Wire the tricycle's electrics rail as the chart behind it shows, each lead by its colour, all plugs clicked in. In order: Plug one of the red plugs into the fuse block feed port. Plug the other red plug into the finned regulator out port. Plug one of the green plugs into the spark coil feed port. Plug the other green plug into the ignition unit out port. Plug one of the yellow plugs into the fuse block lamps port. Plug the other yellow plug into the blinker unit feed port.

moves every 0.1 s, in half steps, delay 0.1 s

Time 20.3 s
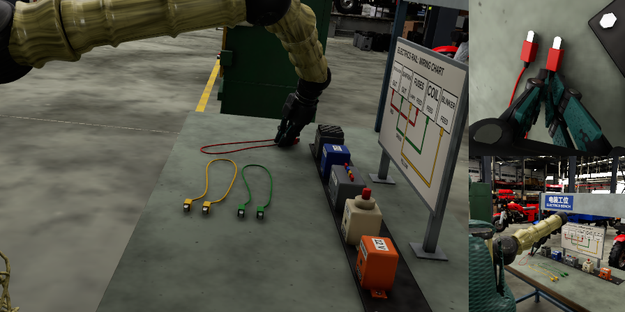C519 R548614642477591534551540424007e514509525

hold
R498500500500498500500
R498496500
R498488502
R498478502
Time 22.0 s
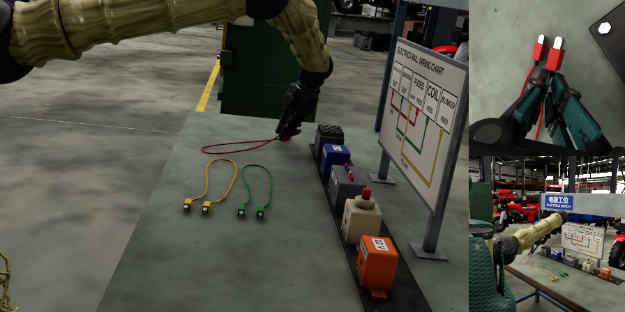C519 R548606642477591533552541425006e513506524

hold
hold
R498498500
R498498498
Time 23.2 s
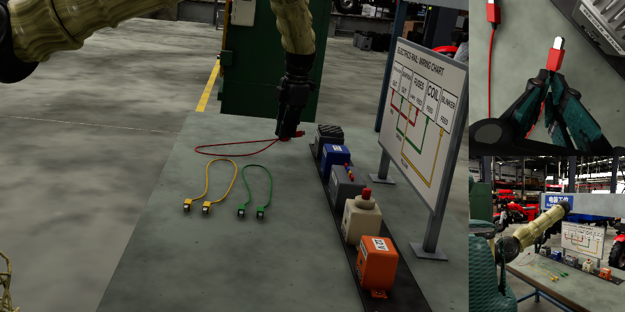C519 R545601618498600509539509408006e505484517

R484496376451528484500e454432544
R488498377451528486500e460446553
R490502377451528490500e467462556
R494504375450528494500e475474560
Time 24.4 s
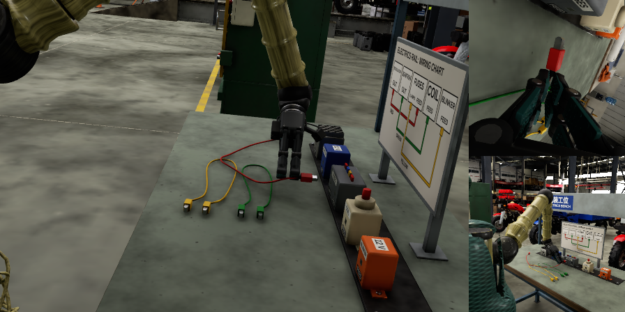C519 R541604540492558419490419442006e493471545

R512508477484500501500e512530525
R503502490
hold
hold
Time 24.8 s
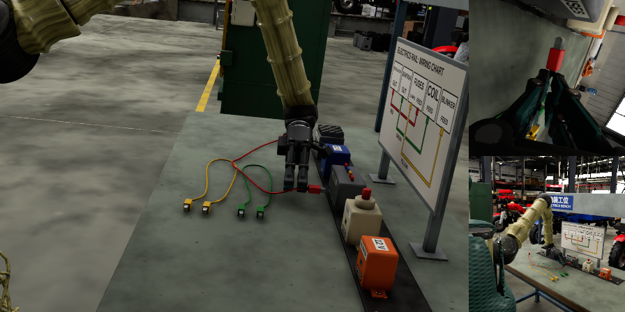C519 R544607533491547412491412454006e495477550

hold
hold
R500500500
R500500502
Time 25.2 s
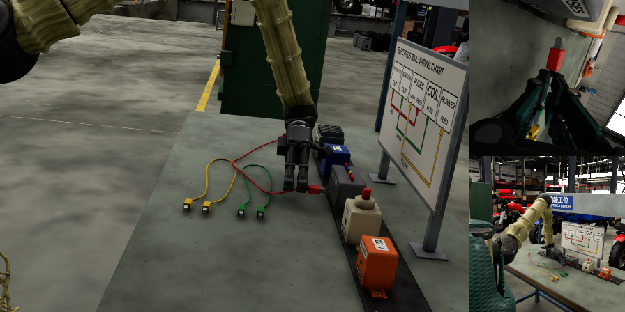C519 R544607532491547412491412453006e495477550

hold
R500498502
R500498500
hold
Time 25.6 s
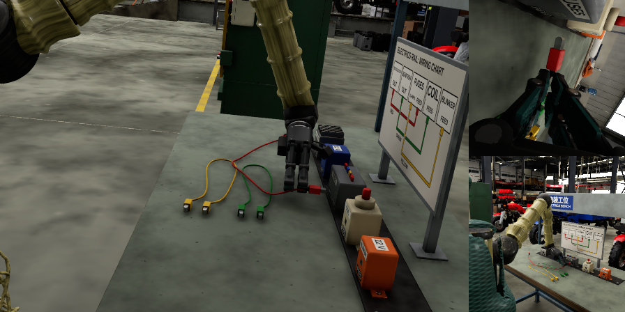C519 R544607533491547412491412453006e495478550

hold
R502502502
R506504504
R508504505
R508502503
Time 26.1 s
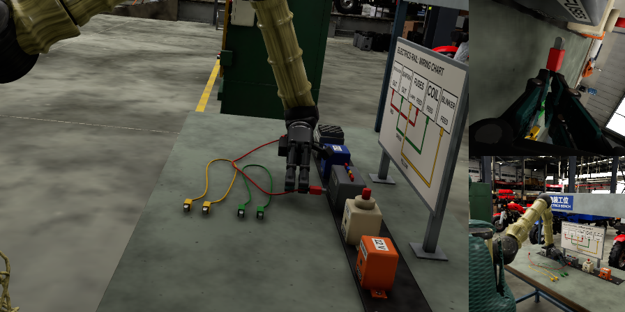C519 R545608533491547412491412454006e496478551

R508500501
R508500503500500502500
R510500503
R510500503
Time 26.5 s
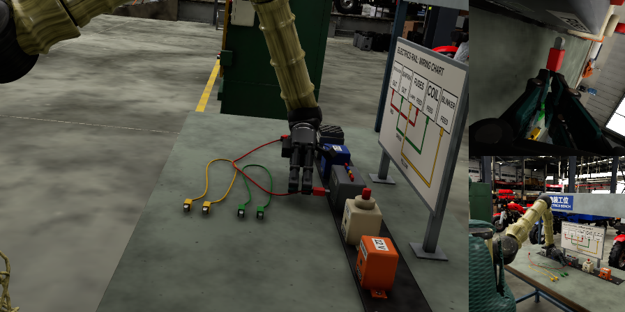C519 R547608533491547412491412453006e496480551

R510500501
R508498499
R508498499e505506492
R508498501498500500500
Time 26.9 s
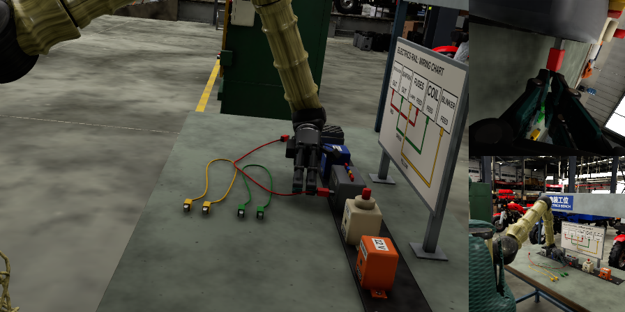C519 R549609534490547412492412454006e497481551

R508500501488500499500
R510500501482500499500
R510502501488500499500
R510500499498500500500
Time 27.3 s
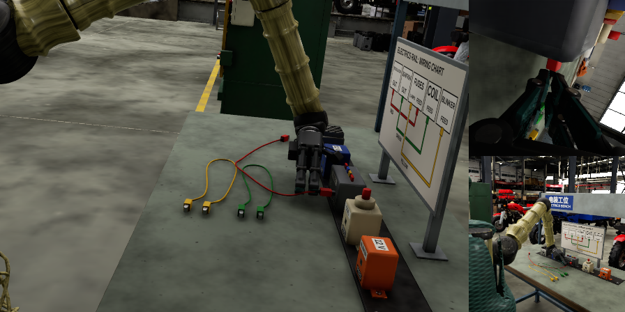C519 R551609534490541409491409460006e498485555

R512496497506498498500
R514496499508498499500
R518498501
R516500501
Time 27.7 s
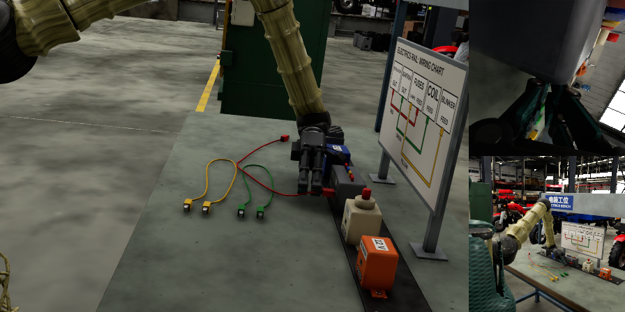C519 R552609534489543410491410458006e498485554

hold
R510498499
R506498498
R502498498
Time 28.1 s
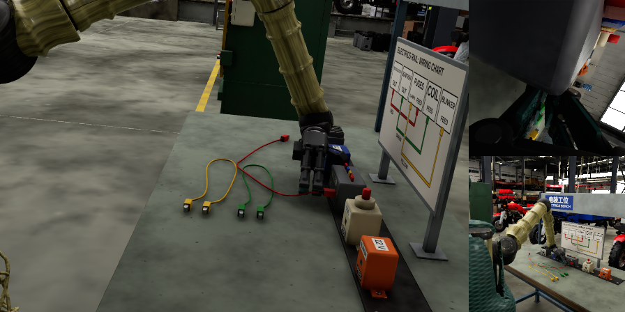C519 R553609534488543410491410458006e499486554

hold
R502498498
hold
hold
R500500500500500500500
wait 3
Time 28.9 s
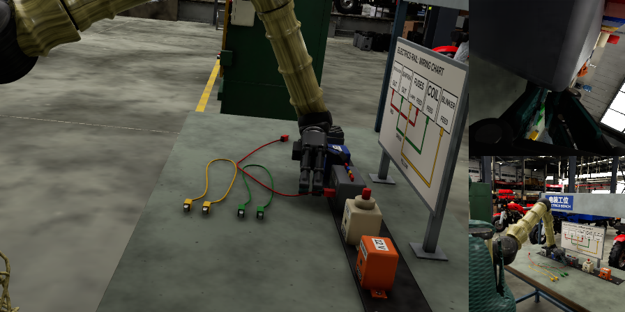C519 R553609534489543410491410458006e498485554

hold
hold
hold
hold
R500498500500500500539
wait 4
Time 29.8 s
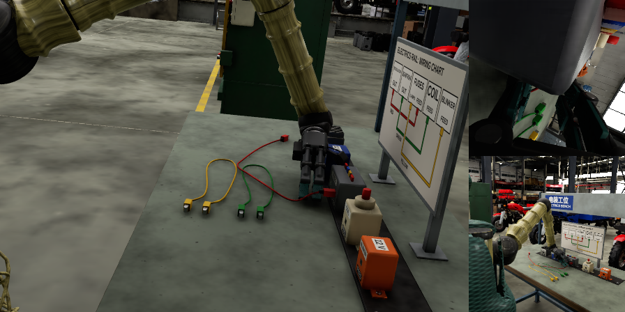C519 R553609534489543410491410458040e498485554

hold
R496496504502500500500
R493484513508498499500
R488468527516498497500
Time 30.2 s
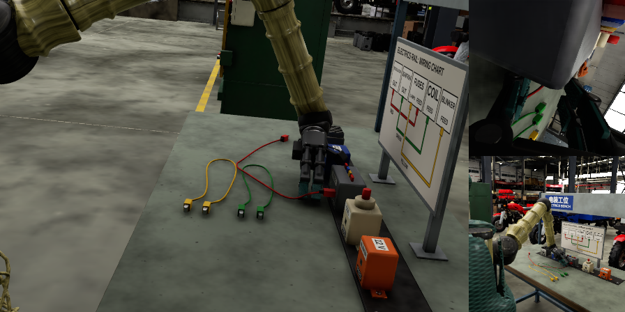C519 R553608535489544411492410457046e498485554

R480452553526496496500e475434460
R470444576534492497500e468422447
R466450594540484497500e466424447
R467464604542476499500e470438449
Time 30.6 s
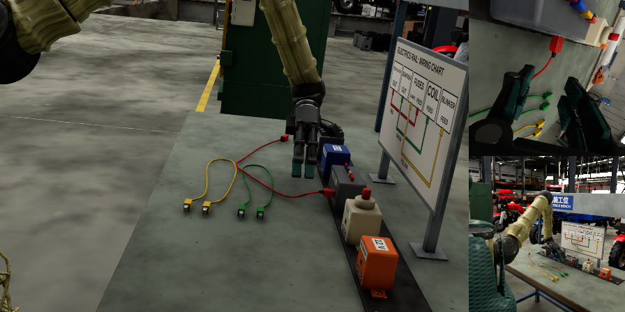C519 R549600545494559420492420441046e492471546

R473478614542468501500e478456450
R479490615544462506500e490472447
R487496615543460510500e503488444
R490496620543460512500e515506443
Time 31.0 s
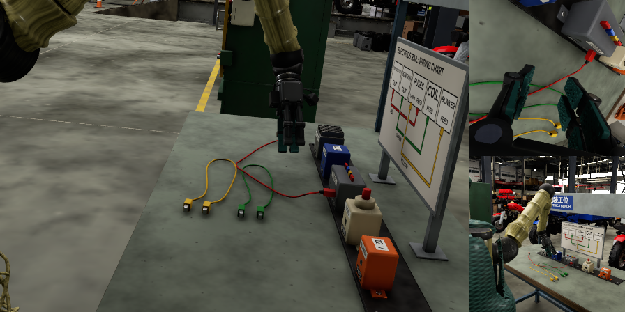C519 R543594572511584446512445417046e487461536

R494498620541460513500e529524442
R498500620541460515500e541542443
R506502619541460519500e548560448
R512504619540460523500e556578456
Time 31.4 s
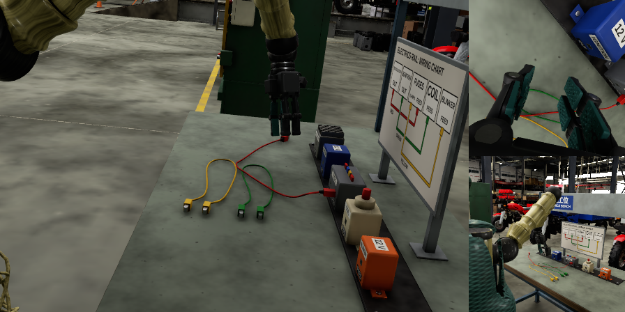C519 R542593598513597477542474413046e492465525

R516506618538460527500e561594471
R521508614534460527500e555596494
R523512608532462529500e535574535
R524516602530464531500e519554568
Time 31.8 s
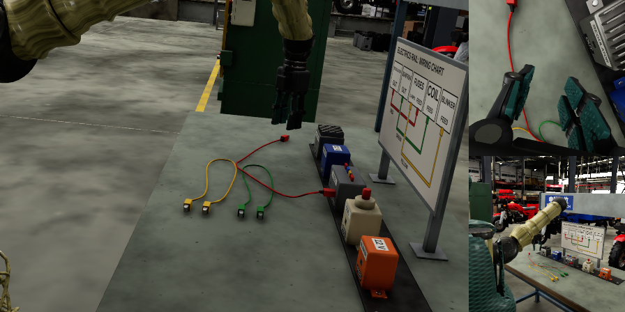C519 R546594623496600504569506428046e504483521

R517526592526470528500e512550579
R508538579522476526500e510554579
R501542558518482522500e509552567
R495540536515490517500e509544539
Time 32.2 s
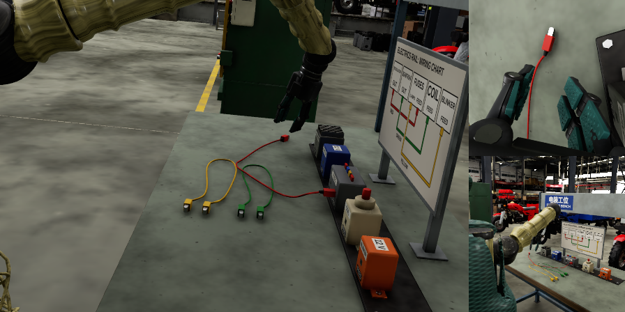C519 R549600642473595517578532447046e506493538

R493530513511496513500e509534513
R498516502e506518500
Re504508496
hold
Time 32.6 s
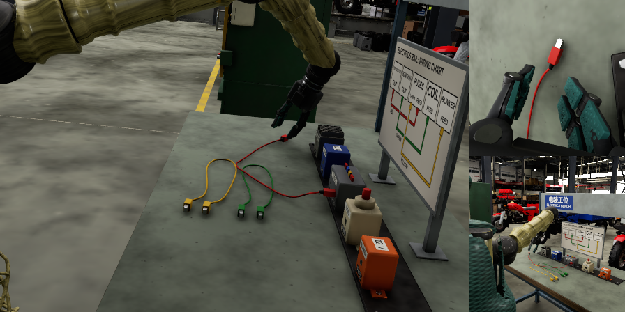C519 R549605646465591522577541451046e508500543

hold
hold
hold
R496498498
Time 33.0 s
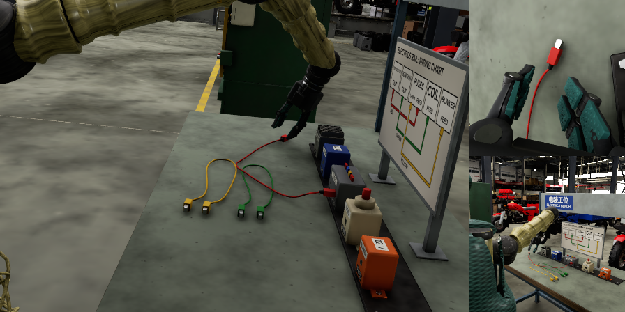C519 R548605646466591522577541451046e508500543

hold
hold
hold
hold
R494508503500504500472
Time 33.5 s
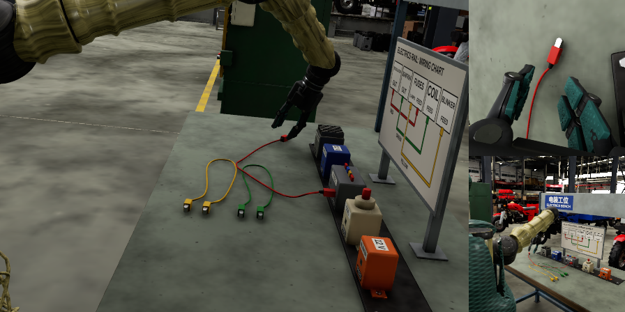C519 R548606645465591522577541451046e508500543

R489520507500508500500
R485528509498508500500
R485530509
R487524507500502498500
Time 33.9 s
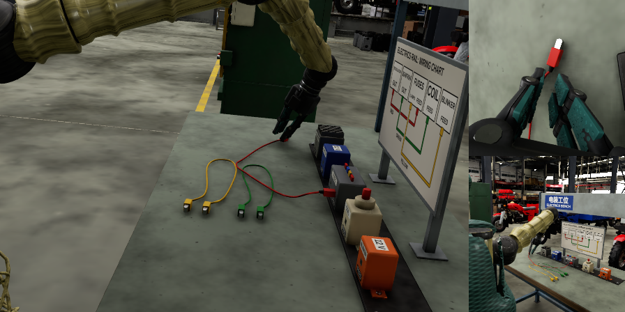C519 R547609647466591523575541448018e508501544

R492516505
R494510502
hold
R498500502
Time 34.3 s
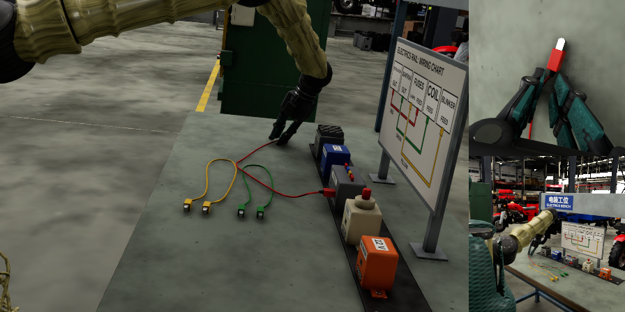C519 R545614648467592523575540447018e508502546

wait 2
R498500500
R498500500500500500482
hold
R498502500
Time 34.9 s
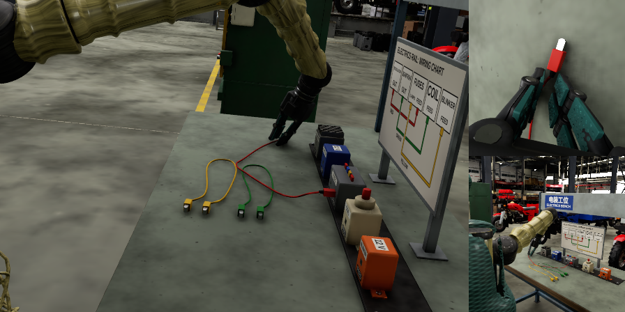C519 R545614648467592523575540447015e508502546

hold
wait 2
R498498500
R498492500
R498484500
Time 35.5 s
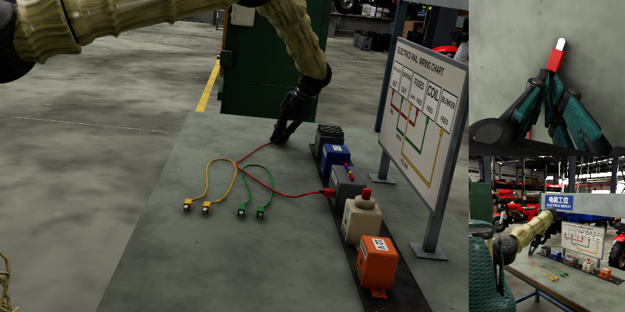C519 R545614648467592524575540447007e508502545

R498472500
R498466500
R498468502
R498478502
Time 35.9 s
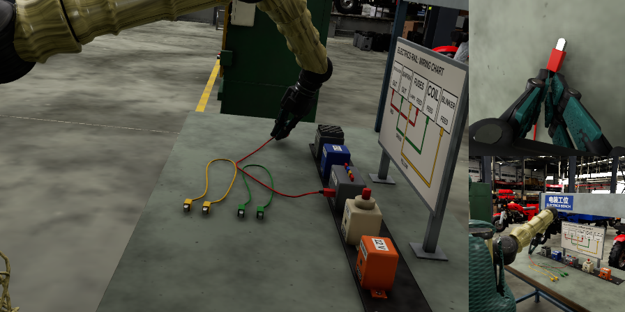C519 R545609648467592524575540447007e507499544

R500488502
R500494500
hold
hold
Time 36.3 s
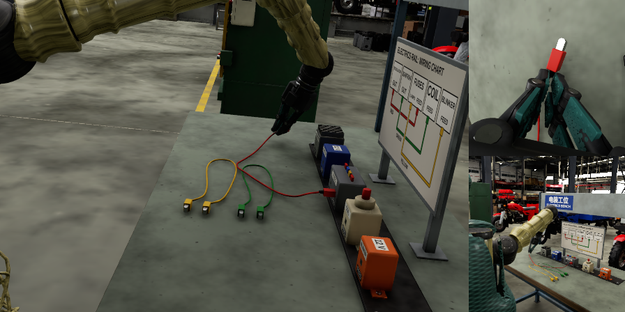C519 R545606648467592523575540447007e507498544

R498492500495508492500
R498486498485518483500
R495478492476528474500e453422538
R489472485467538467500e435410557
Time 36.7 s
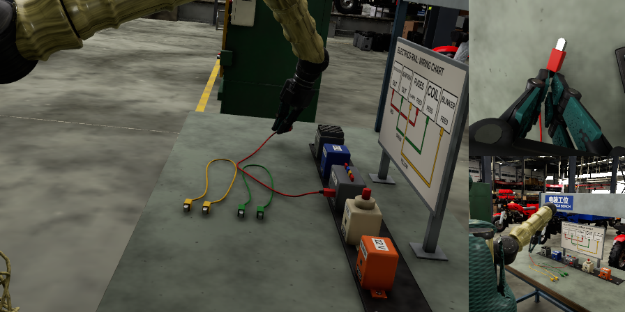C519 R545605647476595519572531438007e504493546

R488472477461542465500e419410584
R488476473457542466500
R487484467452542470500
R489490461446546472500
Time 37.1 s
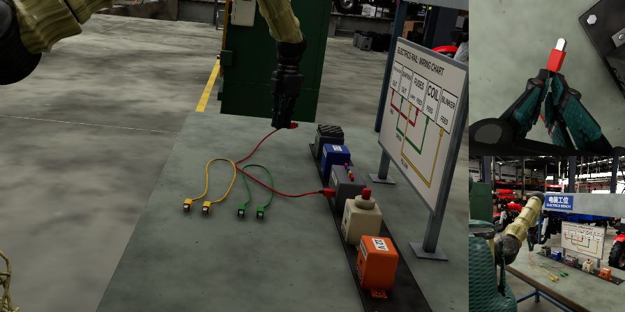C519 R543600642502600494552494415007e488474562

R496498455440550475500
R502508454437550481500
R503514458437548487500e465592613
R505512462434540493500
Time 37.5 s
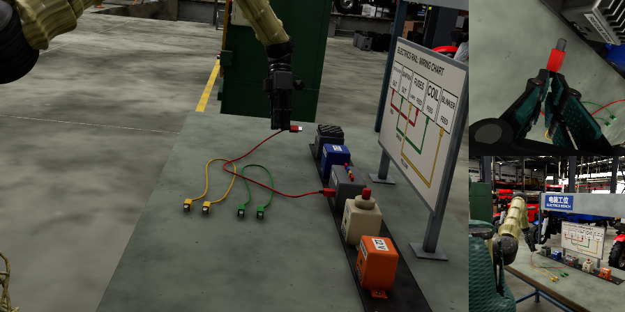C519 R543600632507587451516451414007e470476591

R509514467436530497500
R518520475438516499500
R519520486448506500500
R513514493462502499500
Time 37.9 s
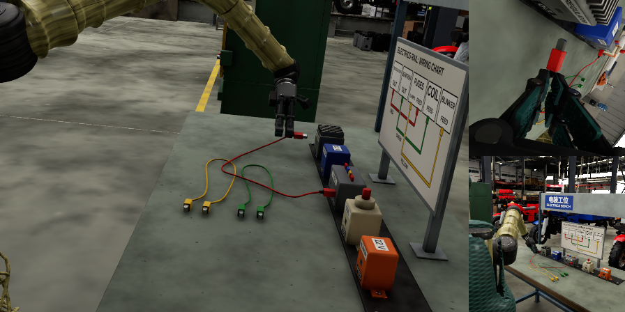C519 R546604626497557418500418443007e468502608

R506504497476500500500
R502500496
hold
R498500498498500500500
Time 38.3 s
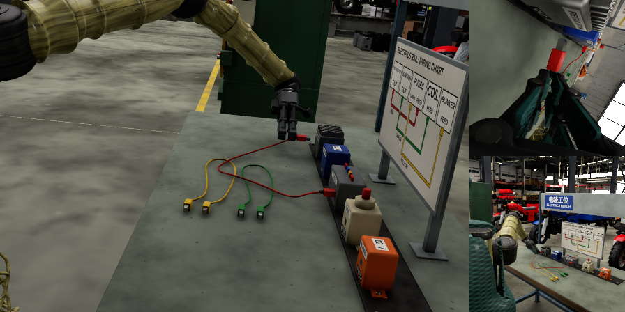C519 R547605626497545411500410455007e468517613

R498500500
hold
R500500500
R502504500
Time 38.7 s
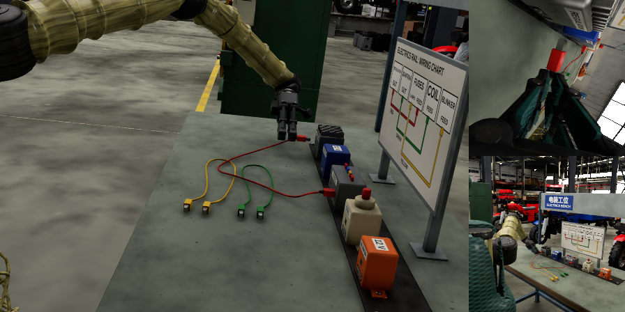C519 R547605626497544410500410456007e468517614

R504506502
R504508502
R504506502
R504506500
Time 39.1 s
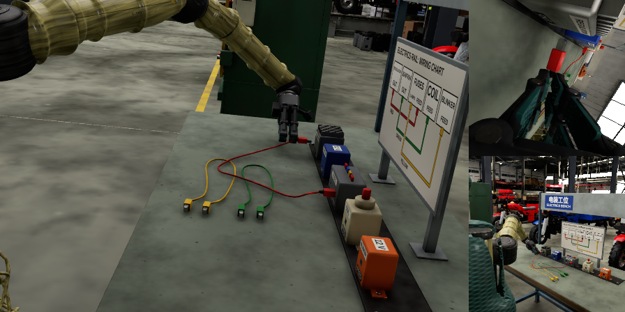C519 R548607626497544410501410456007e469520614

R504506500
R506506500
R508502503
R508502503
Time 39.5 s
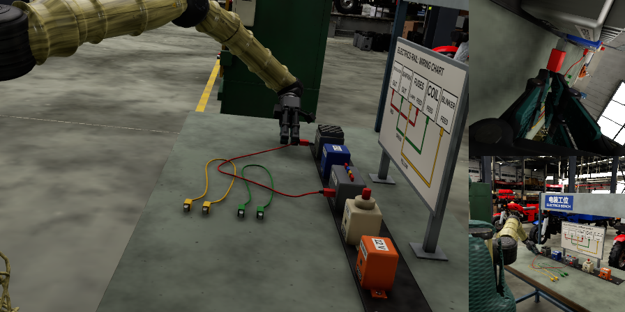C519 R550608626497544410500410456007e470522613

R508502501
R508500499
R508498499
R508498499
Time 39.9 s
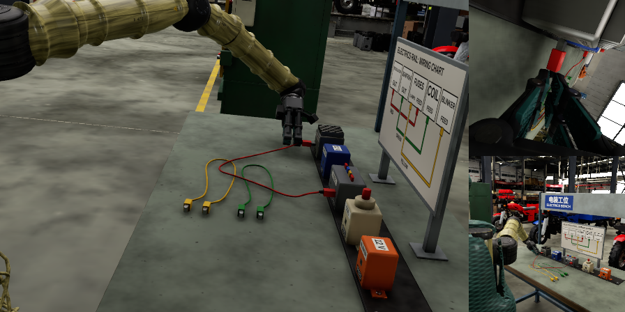C519 R552609627497544410501410456007e471525613

R508500499496500500500
R508500501486500499500
R510500503484500499500
R510500501
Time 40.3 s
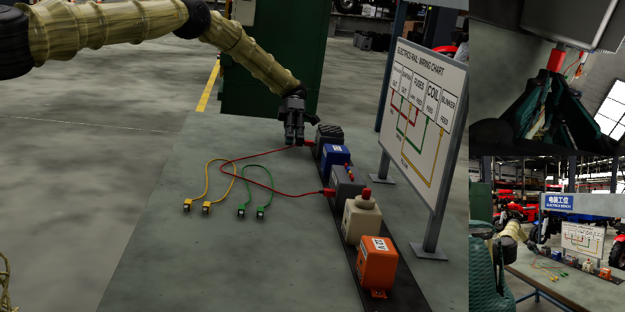C519 R553609627496540408500408460007e472530613

R510500499500500500500
R514498497506498500500
R516498497506498498500
R518500497
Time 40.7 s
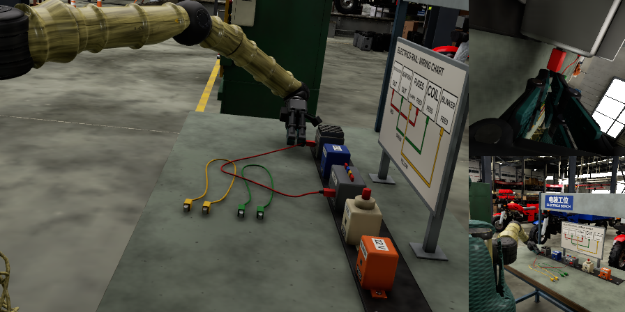C519 R555609627496539408501408461007e473534613

R514500499
hold
R510500499
R506500498
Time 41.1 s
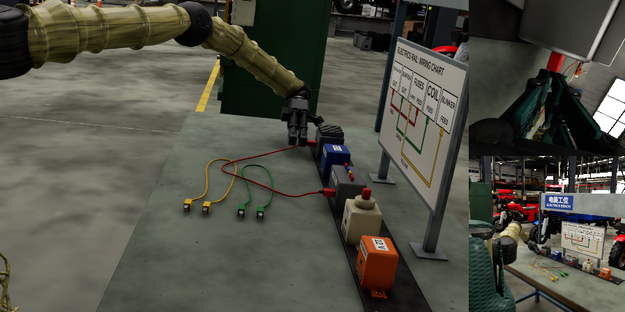C519 R555609627495539408500408460007e474534612

R502500500
hold
hold
R500500500500500500500
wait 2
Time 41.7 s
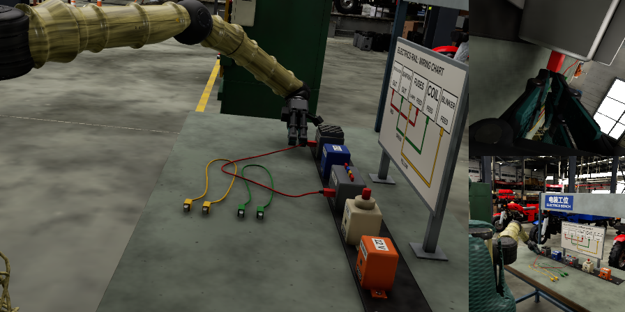C519 R555609627496539408500408461007e473533612

hold
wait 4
R498498500500500500539
hold
hold
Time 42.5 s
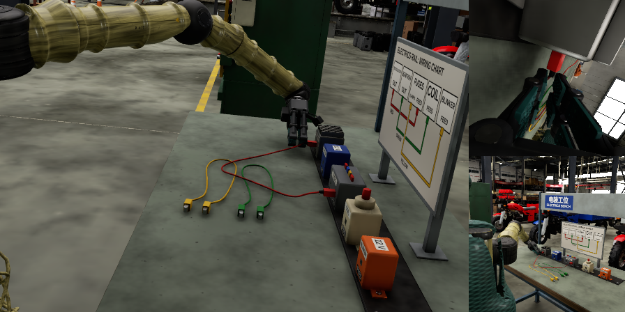C519 R555609627496539408500408461021e473533612

hold
R498498502
R493488511510498499500
R484472523522498500500
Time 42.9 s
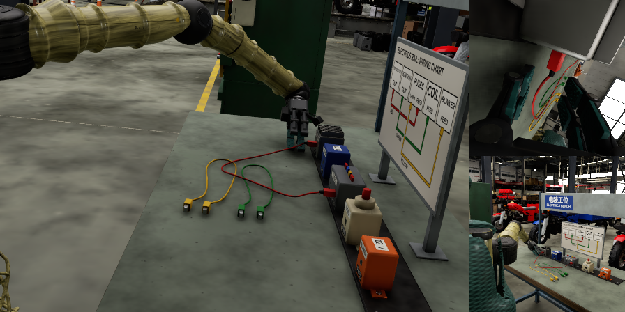C519 R555609627496539408500408461046e473533612

R470448528534500499500e472388504
R456436526540500497500e449360506
R446428526546500498500e429346504
R440424519548502498500e418346495
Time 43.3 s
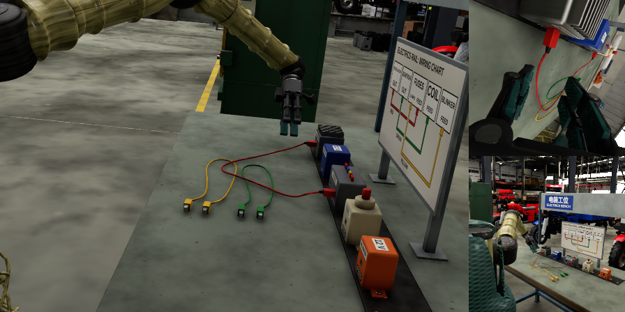C519 R548598633497562422499422438046e467511613

R437420513550502498500e409348487
R433416509552500498500e399354478
R437420505550500498500e404370470
R450436502540502499500e433398460
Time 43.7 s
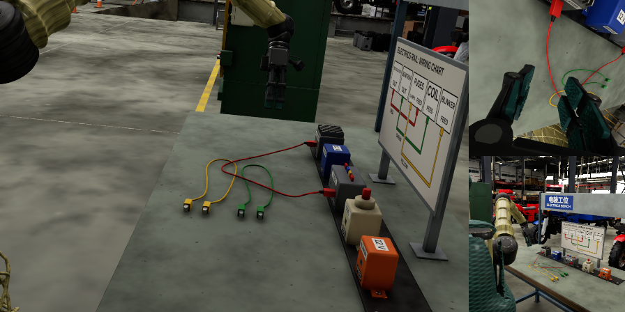C519 R534581635499587450498450413046e447478611

R468458499528502500500
R486484499
hold
R498500504500500500500
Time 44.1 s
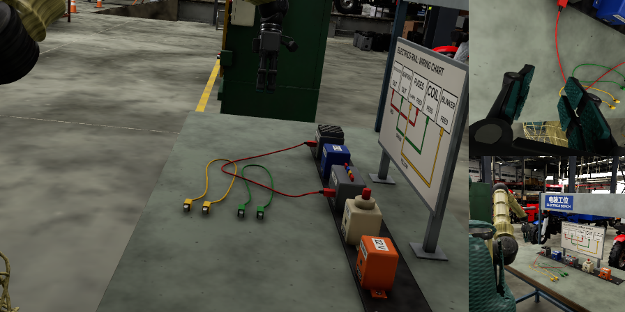C519 R529574635499594466497466406046e437462604

hold
hold
R500500498
hold
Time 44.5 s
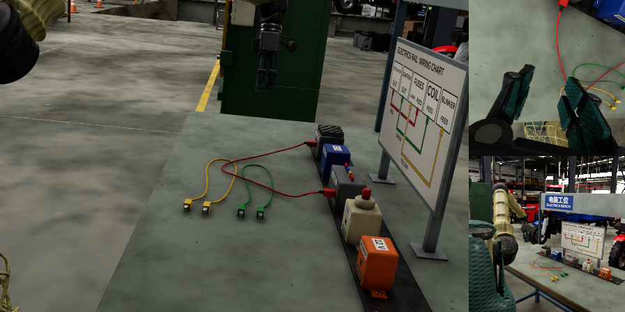C519 R528574635499594466497466406046e437462604

R502502500
hold
R502500500
R500500500
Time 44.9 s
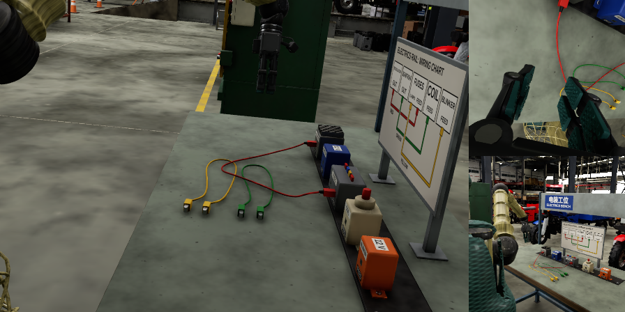C519 R529574635499594466497466406046e437462604

hold
hold
B500500496
B500500486
B500500473
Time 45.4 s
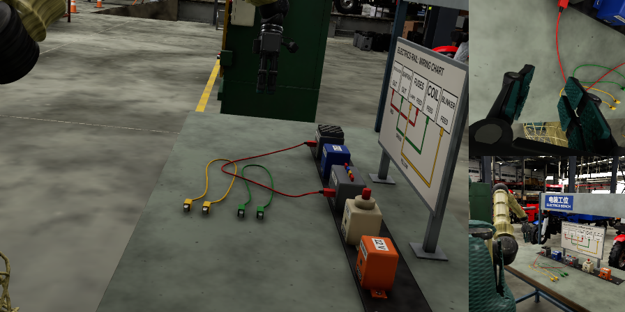C519 R529574635499594466497466406046e438462604

R502500494 B500500459
R502500494 B500500447
B500500438
R500498498 B500500431
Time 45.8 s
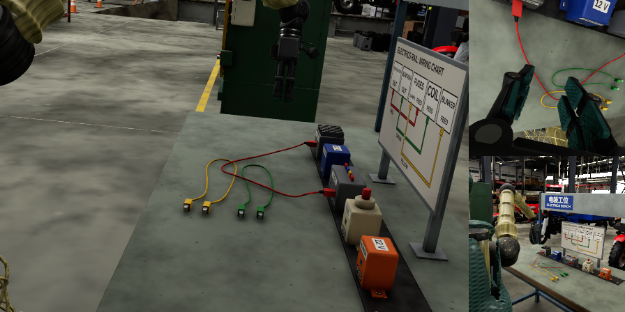C519 R542574610495594466486466407046e447462590

B500500427
R498498498 B500500427
B500500430
B500500436
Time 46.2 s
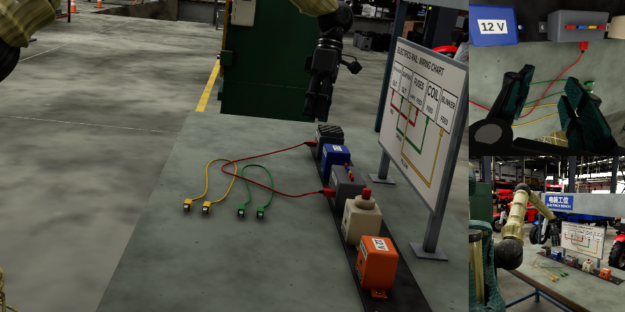C519 R557574563488594468466466412046e460462564

B500500445
B500500456
R500498504 B500500470
R500498506 B500500484
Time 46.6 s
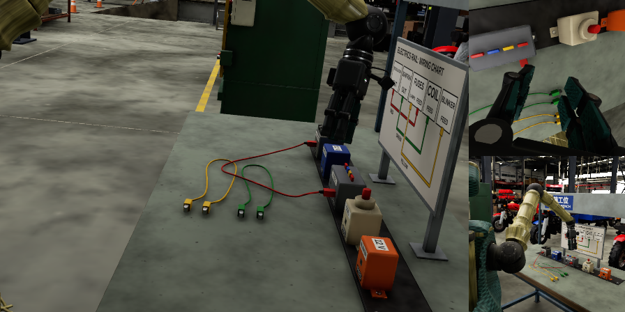C519 R561574527483594471453466418046e466462541

R497498508
hold
hold
hold
